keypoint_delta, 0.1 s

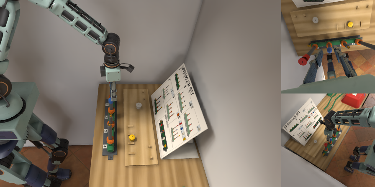R -81 716 676, 0 100 0, 22 0 -98, 45. Base. Camera 912, 6 72 69, 100 -8 0

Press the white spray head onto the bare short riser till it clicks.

R533507518502501498498500497 B500500500
